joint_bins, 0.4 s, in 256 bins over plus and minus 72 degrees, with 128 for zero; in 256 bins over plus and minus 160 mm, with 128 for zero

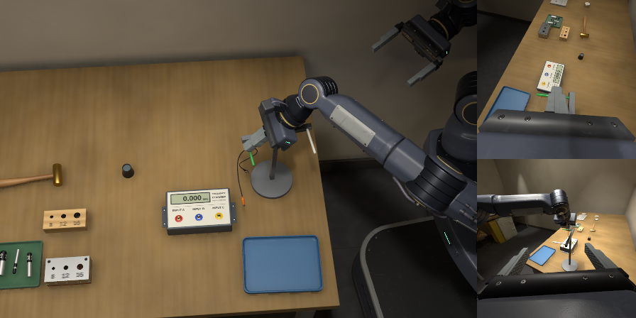R joints 30 -45 -20 140 56 61 74, 280 -271 1191, 89 40 -22, 41 -91 1, 110. L joints -36 70 28 43 103 -69 68, 636 -190 1075, 67 3 -74, 4 -100 -1, 0. Torso joints 529. Camera 831 564 2423, -10 -47 -88, -98 20 1

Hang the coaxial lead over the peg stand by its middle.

128 128 128 128 128 128 128 255 128 128 128 128 128 128 128 0 128
